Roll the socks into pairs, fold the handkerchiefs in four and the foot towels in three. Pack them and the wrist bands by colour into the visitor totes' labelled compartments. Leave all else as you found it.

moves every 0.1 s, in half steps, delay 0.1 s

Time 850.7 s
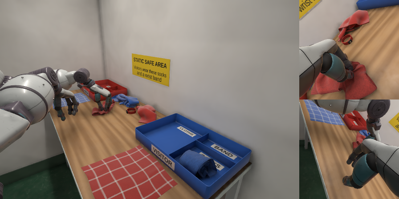C521 R393597442500600500521500598042t521526653i530589655m506589655e412555304 L425613499500600500402500481000t521456655i530436655m506434655e287575483

Lt501483495i499511496m500505497
Lt503470490i499517493m501507496
Lt504462485i498522490m501509495
Lm501508495
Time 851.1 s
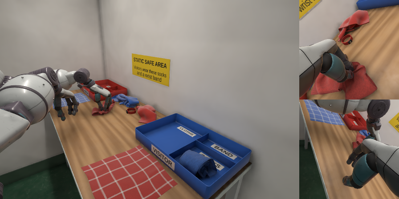C521 R393597442500600500521500598042t521526653i530589655m506589655e412555304 L425613499500600500402500481000t521455654i533440654m506438654e287575483

Lm501509495
Lt505464485
hold
L500504500
hold
L500502500
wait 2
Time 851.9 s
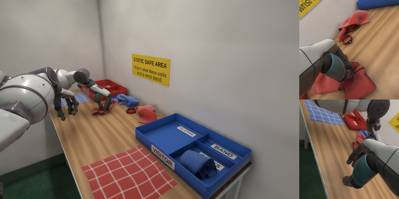C521 R393597442500600500521500598042t521526653i530589655m506589655e412555304 L425613499500600500402500481000t520454654i531439654m507437654e287575482

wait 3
L502504500
hold
L500502500
hold
hold
R502500500 L500500500
R510498499 L496490500
R519494496502498500500 L492476499
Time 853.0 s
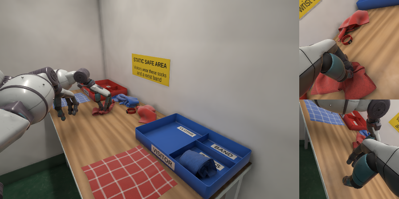C521 R394597442500600500521500598042t521526653i530589655m506589655e412555304 L424612498500600500402500481000t520454654i531439654m507437654e287575483

R529494493 L484464496498498500500
R535498490500496500500 L475460491498496502500
R537500490 L461466485500492502500
R537500490500498500500 L454472480500490500500
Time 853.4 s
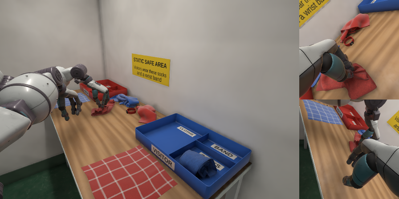C521 R400596440500600500519500598042t521526653i530589655m506589655e414551301 L419605497500600500402500478000t520454654i531439654m507437654e283575484

R535500490500498500500 L448478478500488500500
R535498490500498500500 L448480480500488502500
R529498491500498500500 L460484485500490502500
R521500494 L475490489m500509495
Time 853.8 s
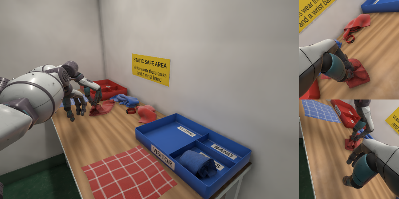C521 R407596438500600501517499598042t521526653i530589655m506589655e416547298 L409600493500600500405500470000t520454654i531439654m507437654e274578482

L489498495500498502500
L496500500
hold
hold
hold
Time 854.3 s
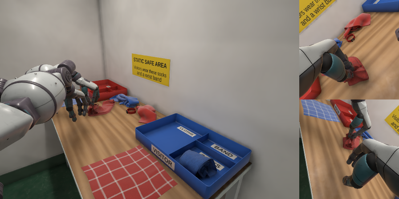C521 R409596438500600500517500599042t521526653i530589655m506589655e416547297 L407600492500600500405500469000t520454654i531439654m506437654e273578481

L489500495500498500500
L477498487500494500500
L464498482500492500500
L458498477500490500500
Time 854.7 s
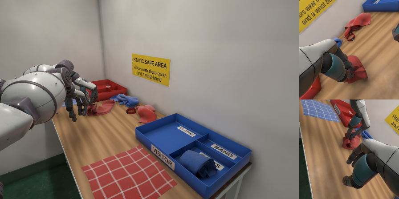C521 R409596438500600500517500599042t521526653i530589655m506589655e416547297 L403600490500600500406500466000t520454654i531439654m506437654e269579480

L455498474500490500500
L453500472500490500500
L451502472500488500500
L453504470500488502500
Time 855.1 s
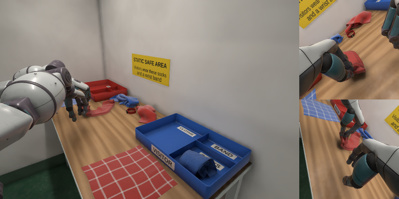C521 R409596438500600500517500599042t521526653i530589655m506589655e416547297 L393600484501600500409500459000t520454654i531439654m506437654e260582475

L454506468500490502500
L456508466500492502500
L459508471500492502500
L465506474502492500500
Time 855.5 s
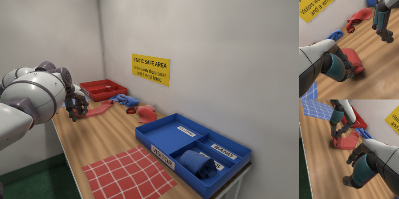C521 R408596438500600500517500599042t521526653i530589655m506589655e416547297 L384601478500600500412500453000t520454654i531439654m506437654e252584470

L474504479500494500500
L480506483500496502500
hold
L496502498
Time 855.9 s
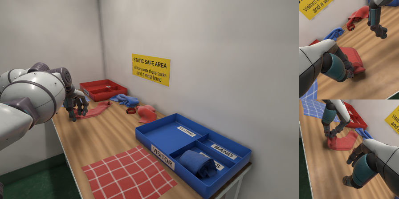C521 R408596438500600500517500599042t521526653i530589655m506589655e416547297 L380602475500600500414500450000t520454654i531439654m506437654e248585467

hold
hold
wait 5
L502498500498500502500
L504496502498500504500
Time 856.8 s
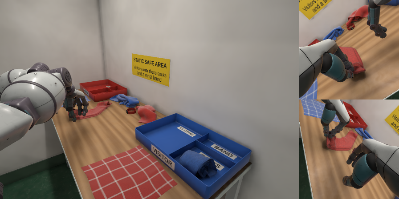C521 R409596438500600500517500599042t521526653i530589655m506589655e416547298 L380602475500600500413499450000t520454654i531439654m506437654e248585467

L505496505497498506500
L507498505495498509500
L509496505493500509500
L509494505495500509500
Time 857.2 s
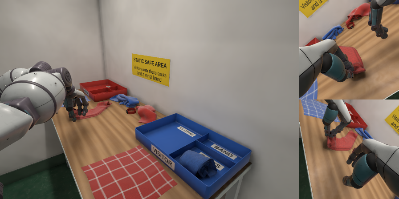C521 R408596438500600500517500599042t521526653i530589655m506589655e416547297 L381601475495600497414494449000t520454654i531439654m506437654e254584469

L507496505495500511500
L507496505495500511500
L507496505493498509500
L509494505493498509500
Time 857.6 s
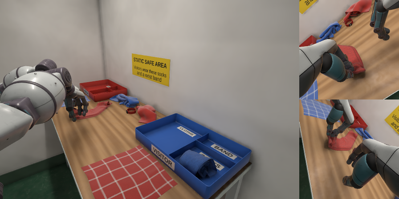C521 R409596438500600500517500599042t521526653i530589655m506589655e416547298 L382600476487599493415485450000t520454654i531439654m506437654e260584470

L509496507495500511500
L509494507495500511500
L507496505495500511500
L507496505495498509500
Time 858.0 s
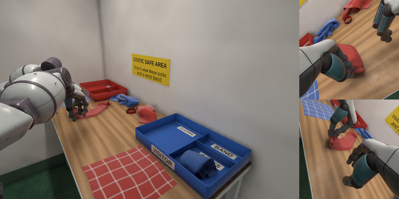C521 R409596438500600500517500599042t521526653i530589655m506589655e416547298 L383599477480597488417477450000t520454654i531439654m506437654e267583472

L507496505495498509500
L509498507493500509500
L511500505493500509500
L511502507495500511500
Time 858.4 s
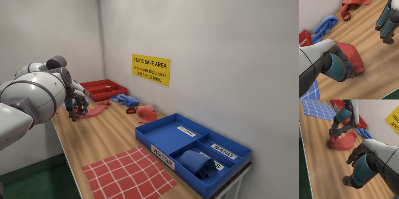C521 R408596438500600500517500599042t521526653i530589655m506589655e416547298 L385599478473595484419469451000t520454654i531439654m506437653e273583473

L509502507495500511500
L509504507495500509500
L511506507495498509500
L511506505493498509500
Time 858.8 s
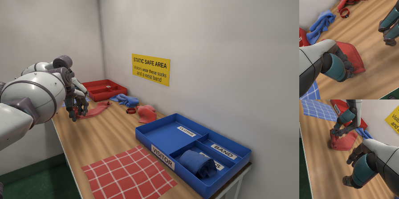C521 R409596438500600500517500599042t521526653i530589655m506589655e416547298 L387599479467592480421461452000t520454654i531439654m506437653e279581474

L511504505493500509500
L511504507495500509500
L509506507495500509500
L509506507495498509500
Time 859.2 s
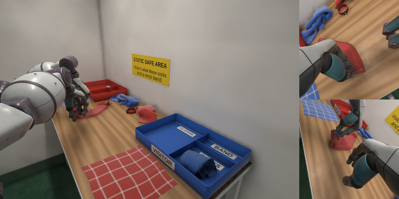C521 R409596438500600500517500599042t521526653i530589655m506589655e416547298 L389600480460588475425453454000t520454654i531439654m506437653e285580475

L509504507495498509500
L511504507495500509500
L511506507493500509500
L511508507493500509500
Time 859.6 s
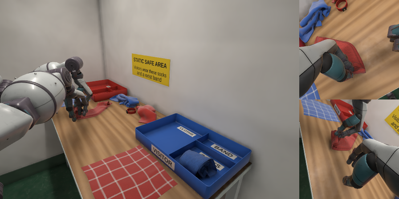C521 R408596438500600500517500599042t521526653i530589655m506589655e416547298 L391601482454584472428446456000t520454654i531439654m506437653e290579476

L513514508495500509500
L517516510497500510500
L519518512495500509500
L519522512495500507500
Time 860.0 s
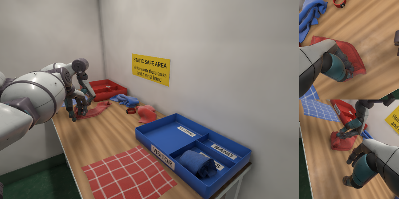C521 R408596438500600500517500599042t521526653i530589655m506589655e416547298 L393604483448579468433439458000t520454654i531439654m506437653e296577476

L517522510495500507500
L513520508497500506500
L511514507498500504500
L509510505
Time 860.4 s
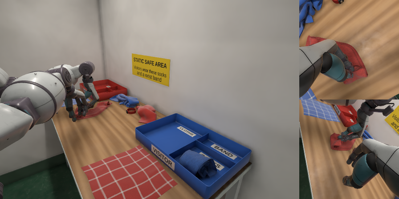C521 R409596438500600500517500599042t521526653i530589655m506589655e416547298 L397608485444576465436434460000t520454654i531439654m506437653e301575477

L506506503500500502500
hold
hold
hold
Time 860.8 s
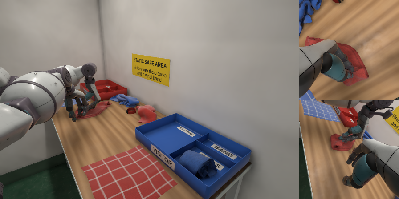C521 R409596438500600500517500599042t521526653i530589655m506589655e416547298 L397609486443575465437433460000t520454654i531439654m506437653e302574477

L500500502t505469487i498518492m500506497
L502500502498500500500t503485494i499503497m500496499
L505498505t503505499i500486501m500486501
L507496505t503512500i501482501m501486501
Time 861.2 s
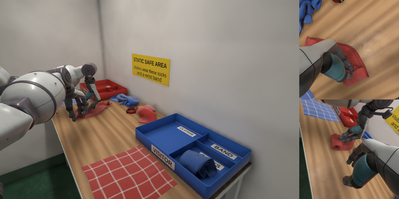C521 R408596438500600500517500599042t521526653i530589655m506589655e416547297 L398609486443574464437433461000t519453653i530434655m506431653e303574477

L507494505t503516500i500480500m500484501
L506496503t500510500i500490499m500492500
L504496502t500503500i500497499m500497500
L504498500i500501500
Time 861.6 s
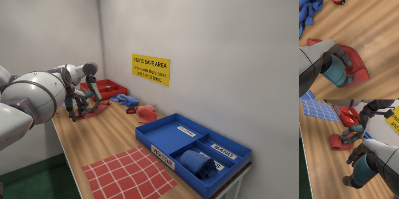C521 R409596438500600500517500599042t521526653i530589655m506589655e416547297 L399608487443574464437433461029t521467653i530417654m506418654e304573477

L502498500
hold
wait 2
L503492504502498496500t500504500i500496500m500496500
L509482507507498491500t500507500i500493500m500493500
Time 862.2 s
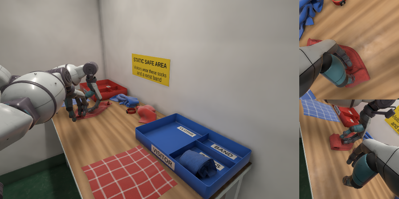C521 R408596438500600500517500599042t521526653i530589655m506589655e416547297 L399608487444575464437433461028t522466653i530418655m506418654e304573477

L509474505510500485500
L506474503510500483500
L498478500512500481500
L493480495515500480500
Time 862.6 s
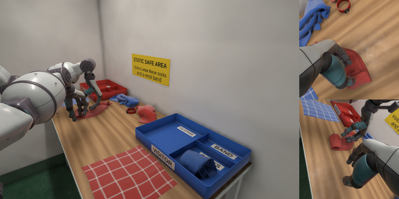C521 R409596438500600500517500599042t521526653i530589655m506589655e416547297 L401603489452582469430443456042t521473653i530411655m506411654e300575478

L485484490513500479500
L483484490513500479500
L483486490513500479500
L483488490513500479500
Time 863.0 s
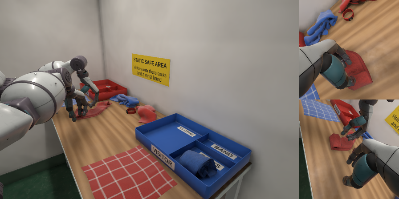C521 R408596438500600500517500599042t521526653i530589655m506589655e416547297 L399600487466591478423460451042t521473653i530411655m506411654e289578477

L481492488513500479500
L479498487513500479500
L476502485513500479500
L476504483513500479500
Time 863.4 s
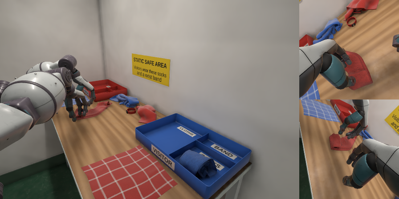C521 R409596438500600500517500599042t521526653i530589655m506589655e416547297 L396598485480597487418477448042t521473653i530411655m506411654e277582474

L476506485513500479500e429512489
L476506485513500479500
L476506485515500480500
L476504485515500480500
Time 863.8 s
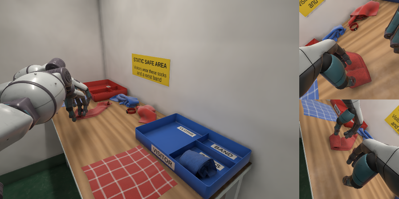C521 R408596438500600500517500599042t521526653i530589655m506589655e416547297 L391599482495600497416494447042t521473653i530411655m506411654e262584471

L478506485512500481500
L479506487510500483500
L485504490508500487500
L491502493505500491500
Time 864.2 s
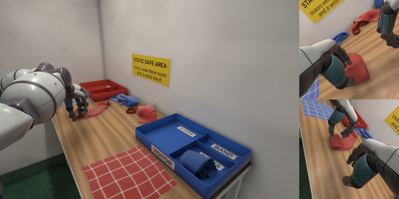C521 R408596438500600500517499599042t521526653i530589655m506589655e416547297 L388600480508599506416510447042t521473653i530411655m506411654e250585467

L497502496503500494500
hold
hold
hold
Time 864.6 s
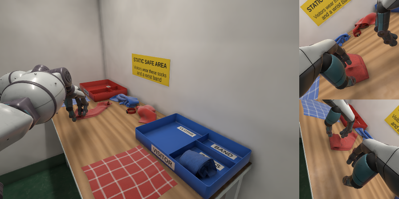C521 R409596438500600500517500599042t521526653i530589655m506589655e416547297 L387600479512599507416514447042t521473653i530411655m506411654e248585466

L498508502502500498500
L496518502503502494500
L494530499505504493500
L494534499507506491500
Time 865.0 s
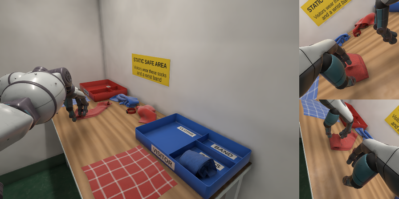C521 R409596438500600500517500599042t521526653i530589655m506589655e416547298 L387604479515598509416517449042t521473653i530411655m506411654e245585465

L494538499507506489500
L496536502506504487500
L496530500505504491500
L498520500503502494500
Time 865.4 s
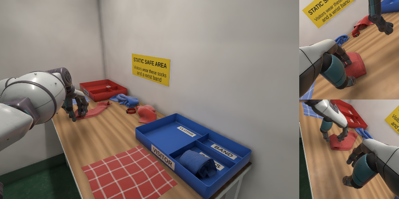C521 R408596438500600500517500599042t521526653i530589655m506589655e416547297 L386611480522597513416526453042t521473653i530411655m506411654e237584462

L500510500502502496500
hold
hold
hold
